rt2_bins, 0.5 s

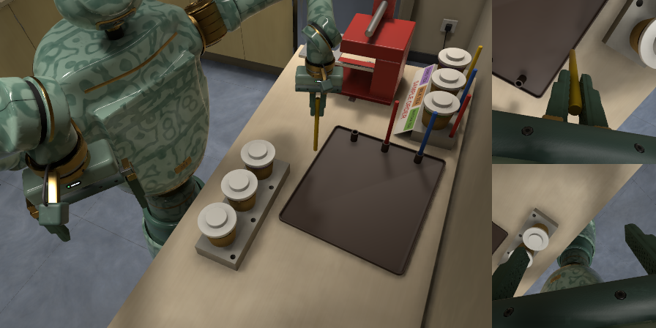R 393 -277 471, 0 0 -100, -39 -92 0, 110. L 384 301 240, 4 -7 -100, -85 -52 0, 12. Base. Camera 794 -328 936, -49 42 -77, 74 66 -11

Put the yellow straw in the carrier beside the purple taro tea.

0 128 128 128 128 128 128 0 108 39 128 128 128 178 235 128 128 128
